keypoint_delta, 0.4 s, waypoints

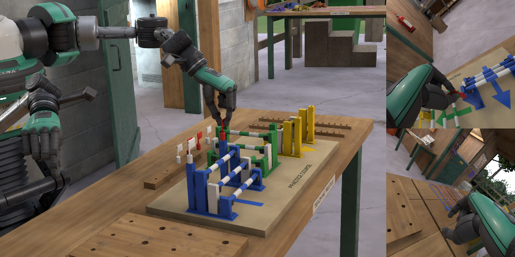R -302 373 969, 9 91 -41, 18 -42 -89, 12, tips 15 28 124, 15 66 125, 6 43 74, -10 40 66, -21 39 60. L 52 363 1219, 7 100 -5, -92 8 38, 0, tips 15 -39 124, 16 -56 126, 7 -45 63, -10 -43 56, -22 -42 51. Base. Camera 1345, -2 30 95, 100 6 0

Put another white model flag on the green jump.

R499499499502499497500503505t500500500i500500500m500500500r500500500l500500500 L481463525491501505505500499t500509500i499493500m500501508r500502508l500502506 B500500500
